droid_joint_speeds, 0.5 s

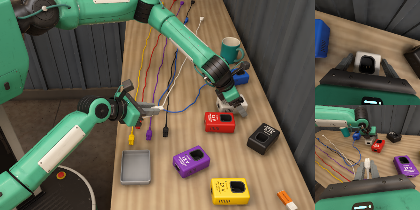R joints 57 -8 -82 93 -148 44 28, 440 371 136, 23 86 -45, 97 -26 0, 18. L joints 34 77 -48 88 -134 62 71, 573 696 20, 34 43 -84, 78 -63 0, 90. Torso joints 653. Camera 928 -131 795, -50 54 -68, 73 68 0

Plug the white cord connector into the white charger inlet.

[0.00, 0.00, 0.00, 0.00, 0.00, 0.00, 0.00, 1.00, 0.00, 0.00, 0.00, 0.00, 0.01, 0.00, -0.01, 0.67, 0.000]
